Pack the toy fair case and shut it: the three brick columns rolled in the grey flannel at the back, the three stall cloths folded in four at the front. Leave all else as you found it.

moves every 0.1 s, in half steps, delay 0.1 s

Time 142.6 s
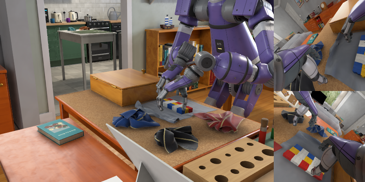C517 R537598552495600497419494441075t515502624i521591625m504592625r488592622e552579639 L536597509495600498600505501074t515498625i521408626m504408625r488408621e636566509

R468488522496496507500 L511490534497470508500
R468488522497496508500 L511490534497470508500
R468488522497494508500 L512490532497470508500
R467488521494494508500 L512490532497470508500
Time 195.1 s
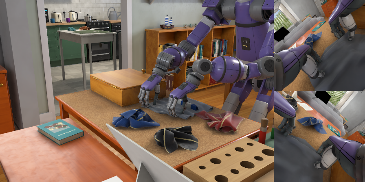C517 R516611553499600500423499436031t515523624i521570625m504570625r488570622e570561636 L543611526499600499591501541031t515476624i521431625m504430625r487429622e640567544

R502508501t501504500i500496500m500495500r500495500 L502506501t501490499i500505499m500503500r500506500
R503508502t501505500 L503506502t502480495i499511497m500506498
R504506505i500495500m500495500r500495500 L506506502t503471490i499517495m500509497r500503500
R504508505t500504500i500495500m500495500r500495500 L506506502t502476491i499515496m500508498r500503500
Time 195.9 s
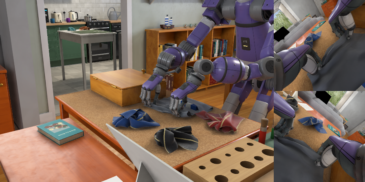C517 R517611554499600499423499436014t515531624i521560625m504559625r488560622e570563638 L545612526499600499591501541000t516450617i521443623m504443622r487440622e642568544

R506508506i500495500m500495500r500495500 L508506503t502490496i499512496m501504500r500504500
R506508506t500504500i500494500m500495500r500494500 L508508503i499513496
R506508506t500504500i500494500m500495500r500494500 L508508503t502490496m500503500r500502500
R506508506t500504500i500494500m500495500r500494500 L508508503t502489495i499515495m500504499r500502500
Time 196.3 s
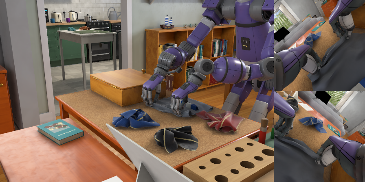C517 R518611555499600499423499436003t515536624i521554626m504553625r488553622e571563639 L546611527499600499591501541000t516450618i521443624m505446623r487444622e643569544

Rt500504500i500494499m500495500r500494500 L508508503t502488494i499515494r500503500
Rt500504500i500493498m500495500 Lt502487494i500516494m500504499
Rt500506500i500497499 Li500516494
Rt500505499i500496499m500498499
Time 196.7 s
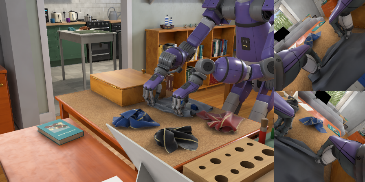C517 R519611555499600499423499436000t515536625i521552626m504549626r488547622e571564639 L547611527499600499591501541000t516450619i522444624m504448623r487447622e644569544

Rt502518494i499488496m501494497 Lt503486493i498516494m500504499r500502500
R501508503t503529488i498480492m501490495 Lt503485492i499517493
Rt504533484i497478490m501489494 L503508499
Rt504533484 Lt503484492m501504498r500501499
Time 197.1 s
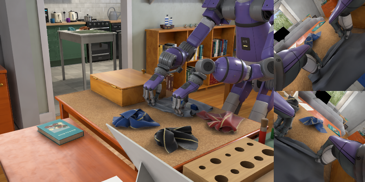C517 R519611555499600499423499436000t515537625i521550626m503548626r488547622e571564639 L547611527499600499591501541000t515450619i521445625m504448623r487449622e644569544

Ri498479490
Li498517493r500501500
Rt504533484
hold
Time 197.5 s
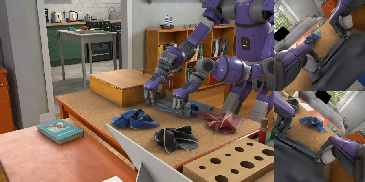C517 R519611555499600500423499436000t515538625i522551626m503546625r488547622e571564639 L547611527499600499591501541000t515449619i520444625m505449623r487449622e644569544

Lm500504498
R501504503 L501506498i500518492
R501496503499502502500 L503498499499500502500t503484492
R501488503498502503500 L503490499
R501480503497500505500 L503484502498500503500
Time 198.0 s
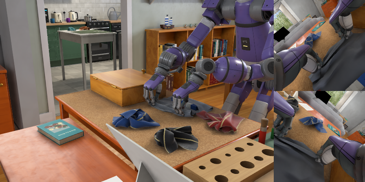C517 R519610555498600499423498436000t515538625i522551626m503546625r488547622e571564640 L547610527498600499591502541000t516449619i523445625m504450623r487450622e645569544

R502478504497500505500 L502480501497500505500r500501500
R502478501497500505500 L502482501497500505500
R502482501497500505500 L502484501498500503500m500504498
L502490501
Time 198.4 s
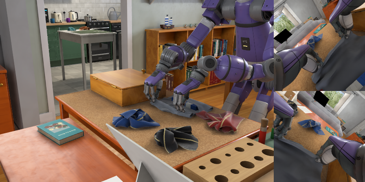C517 R519606556495600496423493436000t515538625i522551626m503546625r488547622e571565642 L547606528495600497591506541000t516449619i523445625m504450623r487451622e646570544

L500498500
hold
hold
hold
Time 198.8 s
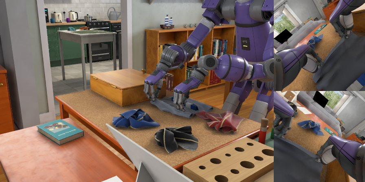C517 R519605556494600496423493436000t515538625i522551626m503546625r488547622e571565642 L547606528495600497591506541000t516448619i523445625m504450623r487451622e646570544

R500500500 L500500500
hold
Lr500498500
Lt502490494i497513494m500501499r500496500
L500498500501500498500t500506500i498502498m500492501r500488501
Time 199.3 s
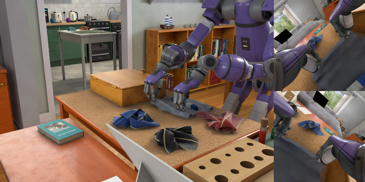C517 R519605556494600496423493436000t515538625i522551626m503546625r488547622e571565642 L547606528495600497591506541000t516449619i523445625m504450623r487449622e646570544

L498494499502500497500t499525504i500487501m500483502r500484500
L497490498502500497500t498531504i501483501m499479502r500483500
L495490497502500497500t499526504i500483502m500484502r500490499
L497490498503500495500i499491500r500492500
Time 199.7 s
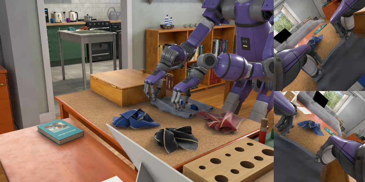C517 R519605556494600496423493436000t515538625i522551626m503546625r488547622e571565642 L547604527497600498591503541031t514476623i523430626m503430625r487431622e644569543

L497490498503500495500
L497492498502500497500t500501500
Li499500500
Lt501499501
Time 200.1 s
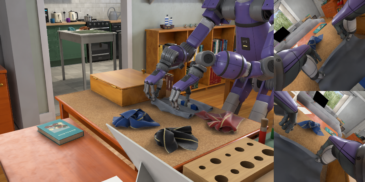C517 R519605556494600496423493436000t515538625i522551626m503546625r488547622e571565642 L546603527500600500591500541038t514480624i521427626m504427625r487427622e642567542

hold
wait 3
L497504501
L494510501
L491518503501500498500
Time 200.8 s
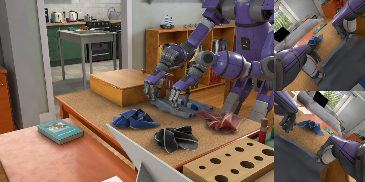C517 R519605556494600496423493436000t515538625i522551626m503546625r488547622e571565642 L546603527500600500591500541038t515480625i521427626m504427625r487427622e642567543

L491522503
L491522503
L493520503
L497518501
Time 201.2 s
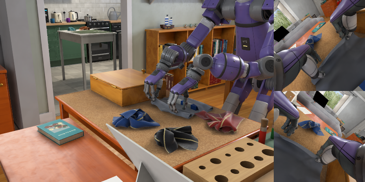C517 R519605556494600496423493436000t515538625i522551626m503546625r488547622e571565642 L544608528501600500591499541038t515480625i521427626m504427625r487427622e640567544

L498516499
L500512500
L500510500
hold
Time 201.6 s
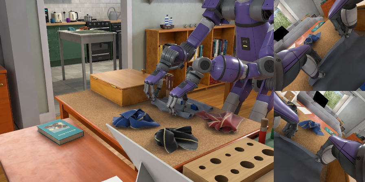C517 R519605556494600496423493436000t515538625i522551626m503546625r488547622e571565642 L544611528501600500591499541038t515480625i521427626m504427625r487427622e640568545

hold
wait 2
L500502500
L500504500
L500506500
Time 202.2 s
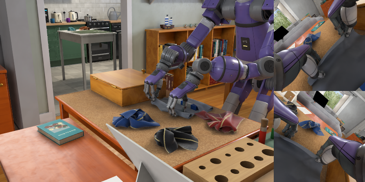C517 R519605556494600496423493436000t515538625i522551626m503546625r488547622e571565642 L544611528500600500591500541038t515480625i521427626m504427625r487427622e640568545

L500508500
hold
L502506501i500500499
Lt500499499
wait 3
Lt500498500i500501500m500503500r500504500
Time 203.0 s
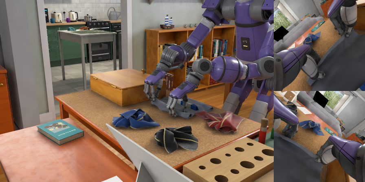C517 R519605556494600496423493436000t515538625i522551626m503546625r488547622e571565642 L544611528500600500591500541037t515480624i521427625m504427625r487427622e640568545

Lt500496500i500503500m500505500r500506500
hold
Li500503500m500505500r500506500
Lt500497500i500503500m500505500r500506500
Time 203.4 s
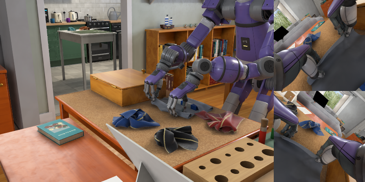C517 R519605556494600496423493436000t515538625i522551626m503546625r488547622e571565642 L544611528500600500591500541031t515477624i521430625m504432625r487433622e640568545

Lt500497500m500505500r500506500
Li500503500m500505500r500506500
Lt500496500i500503500m500505500r500506500
Lm500505500r500506500
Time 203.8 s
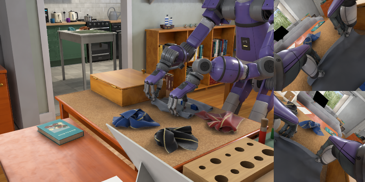C517 R519605556494600496423493436000t515538625i522551626m503546625r488547622e571565642 L544611528500600500591500541025t515475624i521433625m504438625r487441622e640568545

Lt500496500i500503500m500505500r500506499
Lt501495500i500503500m500505500r500506499
Li500503500m500505500r500506500
Lt501494500i500503500m500505500r500505500
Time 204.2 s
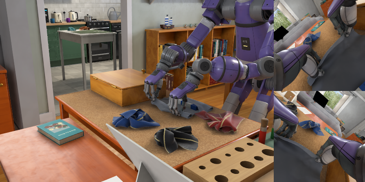C517 R519605556494600496423493436000t515538625i522551626m503546625r488547622e571565642 L544611528501600500591499541017t515472624i521437625m504444625r487448621e640568545

Lt500494500i500503500m500505500r500505500
Lt500494500i500503501m500505500
Lt500493500i500504501m500505500
Lt500493500i500504500m500505500
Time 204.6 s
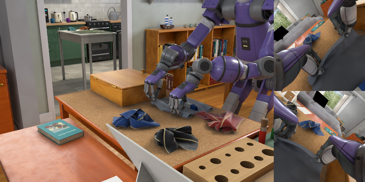C517 R519605556494600496423493436000t515538625i522551626m503546625r488547622e571565642 L544611528501600500591499541008t515468625i521440626m504450626r487453622e640568545

Lt500492500i500507500
Lt500492499i500507499
L501504498t500491499i500506499
L501506498t500496499i500507499
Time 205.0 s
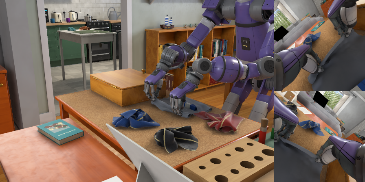C517 R519605556494600496423493436000t515538625i522551626m503546625r488547622e571565642 L544611528501600500591499541000t515464626i521447626m504452626r487453621e640568545

hold
Li500506499
L501504498t501487496m501504498
Lt502475491i499510495m501507496
Lt504464484i498516492m501510494
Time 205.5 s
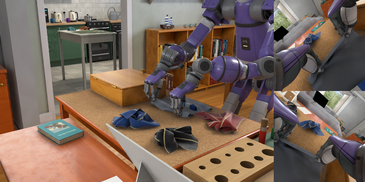C517 R519605556494600496423493436000t515538625i522551626m503546625r488547622e571565642 L544611528501600500591499541000t515465626i522450626m504452626r487453621e640568545

L500506500t504463483i498517491m501511494
hold
Li499519491
hold
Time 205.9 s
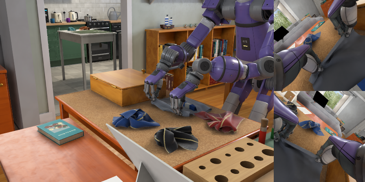C517 R519605556494600496423493436000t515538625i522551626m503546625r488547622e571565642 L544611528500600500591500541000t515462625i520448626m504452626r487453621e640568545

L502506501
hold
hold
hold
L502504501
hold
L500506500
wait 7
L502504501
hold
hold
L500506500
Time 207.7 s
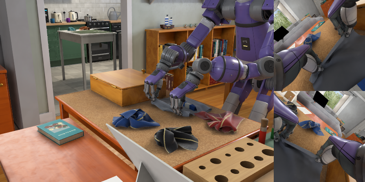C517 R519605556494600496423493436000t515538625i522551626m503546625r488547622e571565642 L544611528500600500591500541000t515462625i521448626m505451626r487453621e640568545

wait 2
L502496501499500502500
L503490502497500505500
L503484502497500508500
L504482501498500506500
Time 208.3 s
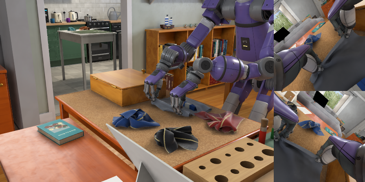C517 R519605556494600496423493436000t515538625i522551626m503546625r488547622e571565642 L544609528497600498591503541000t515462625i521448626m505451627r487453621e642569545

L503480499497500505500
L500482500497500505500
L499490502
L500496500
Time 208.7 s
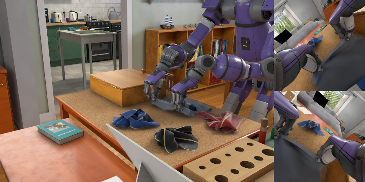C517 R519605556494600496423493436000t515538625i522551626m503546625r488547622e571565642 L544606528494600497591507541000t515462625i521448626m505451627r487453621e644569544

hold
hold
R503494502499500502500 L503496502499500502500
R508486506498500503500 L507490504498500503500
R512478508497500505500 L510484507497500505500
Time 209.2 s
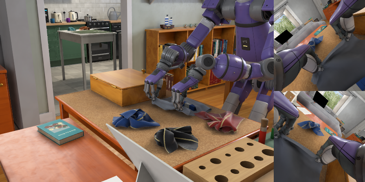C517 R520604556493600496423492436000t515538625i522551626m503546625r488547622e571566643 L545605528493600496591508540000t515462625i521448626m505451627r487453621e645570545

R515472510497500505500 L512478508495500504500
R517468511496500507500 L513476509494500506500
R517468511496500507500 L513476509496500507500
R517470511496500507500 L513478509496500507500
